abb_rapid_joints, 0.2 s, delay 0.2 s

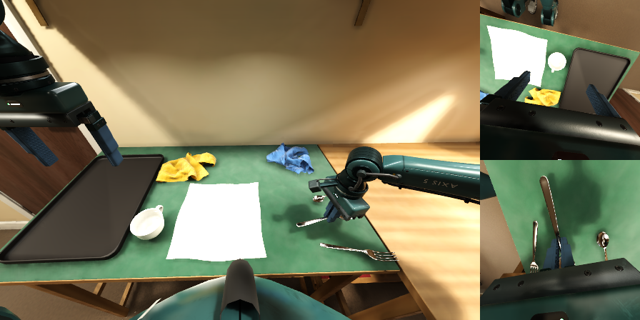R joints 90 64 -105 118 -97 77 -46, 385 -270 864, -1 0 -100, 98 19 0, 6. L joints -11 128 31 118 131 -86 41, 341 282 1126, 0 0 -100, 0 100 0, 110. Torso joints 373. Base. Head 0 40. Camera 114 0 1311, 77 0 -64, 0 -100 0
T_ROB_R: MoveAbsJ [90.1,63.8,-105.2,118.3,-96.9,76.7,-45.8], vmax, fine, tool0;
T_ROB_R: g_MoveTo 5.7;
T_ROB_L: MoveAbsJ [-10.6,128.2,31.2,117.8,130.7,-86.0,40.7], vmax, fine, tool0;
T_ROB_L: g_MoveTo 110.0;
Set_torso [373.1];
Set_base [0.0,0.0,0.0];
Set_head [0.0,40.0];

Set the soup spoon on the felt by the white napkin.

T_ROB_R: MoveAbsJ [91.2,55.4,-106.5,116.7,-96.1,75.9,-51.2], vmax, fine, tool0;
T_ROB_R: g_MoveTo 0.0;
